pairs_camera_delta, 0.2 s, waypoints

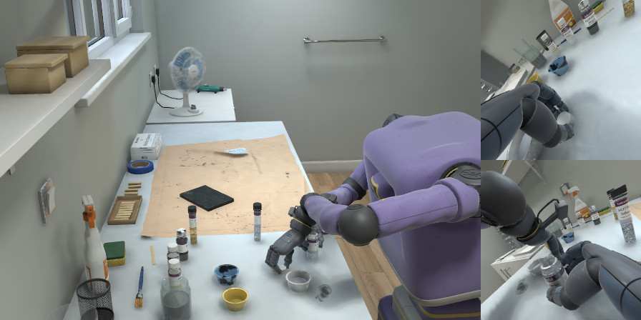R 216 255 1536, 15 67 -73, -99 4 -16, 27, tips 18 17 105, 26 60 106, 7 60 106. L 118 308 1474, 1 94 35, 82 -21 54, 19, tips 17 -21 106, 26 -55 106, 7 -56 106. Camera 828, -1 -94 -35

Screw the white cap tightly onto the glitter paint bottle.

R: position x=+0 y=+0 z=+0 rotation rx=-0.4 ry=+0.4 rz=+0.6 grip=-14 thumb thumb_x=+1 thumb_y=+23 thumb_z=-7 index index_x=+0 index_y=-17 index_z=-7 middle middle_x=+0 middle_y=-10 middle_z=-3 | L: position x=+1 y=-21 z=-8 grip=-15 thumb thumb_x=+2 thumb_y=-25 thumb_z=-8 index index_x=+0 index_y=+17 index_z=-7 middle middle_x=+0 middle_y=+10 middle_z=-3
